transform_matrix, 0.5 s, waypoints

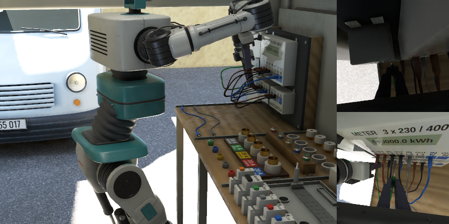R 563 -8 228, 38 22 -90, -31 -88 -35, 10. L 667 95 112, 25 -9 -96, -34 -94 0, 10. Base. Camera -511 -1348 540, 44 85 -29, 88 -47 -1
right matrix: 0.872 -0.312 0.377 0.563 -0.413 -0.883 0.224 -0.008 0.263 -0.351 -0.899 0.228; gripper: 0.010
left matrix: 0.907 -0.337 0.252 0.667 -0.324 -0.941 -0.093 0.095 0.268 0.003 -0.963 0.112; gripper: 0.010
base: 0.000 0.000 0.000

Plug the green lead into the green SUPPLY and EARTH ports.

right matrix: 0.872 -0.313 0.377 0.563 -0.414 -0.882 0.224 -0.008 0.263 -0.352 -0.899 0.228; gripper: 0.000
left matrix: 0.905 -0.337 0.260 0.688 -0.325 -0.941 -0.092 0.087 0.276 -0.001 -0.961 0.113; gripper: 0.000
